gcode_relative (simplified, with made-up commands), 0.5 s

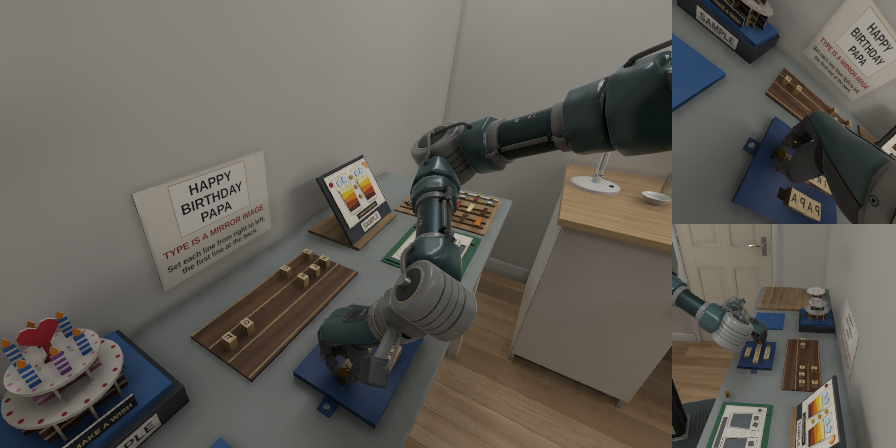R 421 -51 836, 2 -1 -100, 95 -30 2, 2, tips 15 34 124, 16 57 125, 7 46 63, -10 42 56, -22 42 51. Base. Camera 344 265 1284, 24 -84 -49, -96 -28 1

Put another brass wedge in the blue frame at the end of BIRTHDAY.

G91 G1 X0.0 Y0.0 Z-4.0 A0.0 B0.0 C0.0 S0.0
